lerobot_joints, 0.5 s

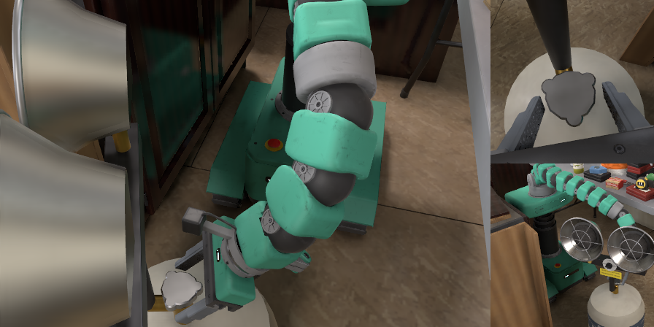R joints 11 33 -14 5 -47 24 -78, 768 -76 462, 14 -63 -76, -93 -35 12, 70. Torso joints 97. Camera 1084 93 1067, -69 -18 -71, -26 97 1
{"j1.pos": 11.3, "j2.pos": 32.6, "j3.pos": -14.0, "j4.pos": 5.2, "j5.pos": -46.9, "j6.pos": 24.2, "j7.pos": -77.5, "grip.pos": 63, "t1.pos": 96.9}

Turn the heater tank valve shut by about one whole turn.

{"j1.pos": 12.8, "j2.pos": 27.8, "j3.pos": -15.3, "j4.pos": 13.6, "j5.pos": -56.6, "j6.pos": 14.5, "j7.pos": -73.8, "grip.pos": 63, "t1.pos": 90.6}
